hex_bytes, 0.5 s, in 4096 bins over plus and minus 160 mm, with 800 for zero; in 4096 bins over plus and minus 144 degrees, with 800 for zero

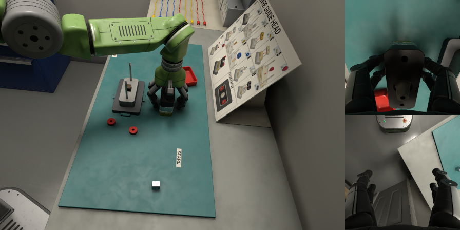R -164 389 -5, 0 100 0, 50 0 87, 126, tips 18 -74 147, 18 74 147, -18 74 147, -18 -74 147. L 40 555 517, 0 100 0, -100 0 3, 61, tips 18 37 147, 18 -41 147, -18 -41 147, -18 41 147. Base. Camera 580, 8 77 64, 99 -11 0

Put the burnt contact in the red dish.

7FC80480280080080000080080080080080080080080080080080080080182346F8008008008A88008008008008338008008397FF8007CA800800800800
